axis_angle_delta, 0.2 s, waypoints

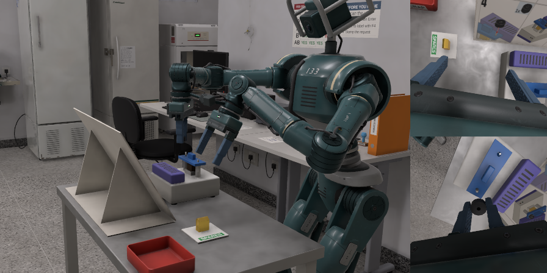R 523 -24 172, -1 2 -100, 49 87 1, 26. L 497 204 175, 47 6 -88, 14 -99 1, 110. Base. Camera 820 1393 503, -25 -94 -22, -97 25 1

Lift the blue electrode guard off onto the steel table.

right position: 1.0 -0.5 0.9; rotation: 0.31 0.14 -0.94 9.6; gripper: 1.8
left position: 0.0 0.0 0.0
